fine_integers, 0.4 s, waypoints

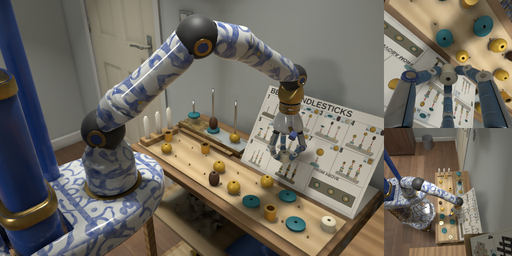R 517 -262 133, 0 -1 -100, -19 98 -1, 32, tips 0 -24 146, 21 12 146, -21 12 147. Base. Camera -252 -702 688, 58 66 -47, 74 -67 -4
51724,-26170,13251,-3074,31246,-137,3182,0,-2358,14605,2108,1192,14650,-2077,1189,14651,0,0,0

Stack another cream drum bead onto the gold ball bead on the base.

55509,-13532,19707,707,31434,-46,1747,0,-1576,14293,890,548,14110,-865,542,14111,3,2,0
